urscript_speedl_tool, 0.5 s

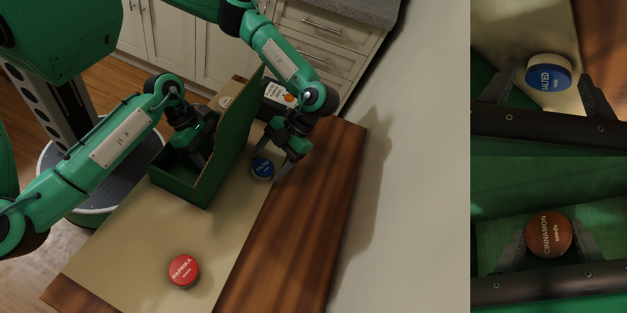R 15 539 386, 58 77 -29, -44 0 -90, 56. L 150 543 386, -40 87 -29, 59 0 -81, 77. Base. Camera 578, 10 80 60, 99 -13 0

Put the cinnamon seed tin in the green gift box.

speedl(in_tool([-0.001, 0.000, 0.003, -0.01, -0.01, -0.01]), a=5) # right
rq_move(89) # right
speedl(in_tool([0.000, 0.000, 0.003, 0.00, 0.00, 0.00]), a=5) # left
rq_move(132) # left
set_base([0.000, 0.000, 0.000])
